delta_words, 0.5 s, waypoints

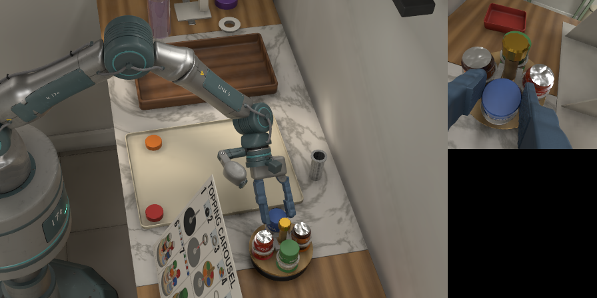R 147 1482 1039, 18 68 -71, -97 0 -24, 46. Base. Camera 1589, 2 76 65, 100 -3 0

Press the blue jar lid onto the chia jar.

R right 1 up 9 away 1 tipleft 1 close 10 B500500500
